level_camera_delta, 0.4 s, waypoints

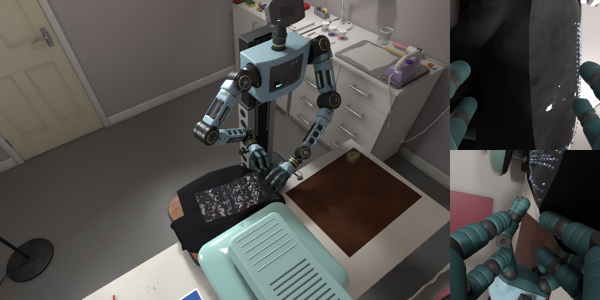R 107 1135 884, 34 16 -93, -29 95 5, 22, tips 19 -18 131, 19 19 132, -19 18 131, -19 -19 131. L 146 1189 821, -73 31 -61, -24 -95 -20, 90, tips 19 53 131, 19 -53 131, -19 -53 131, -19 53 131. Camera 1991, -6 74 67, 100 7 0

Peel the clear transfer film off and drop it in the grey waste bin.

R499506499500500500484t500508500i500491500m500490500r500508500 L501504500500500500522t500500500i500478494m500496499r500500500
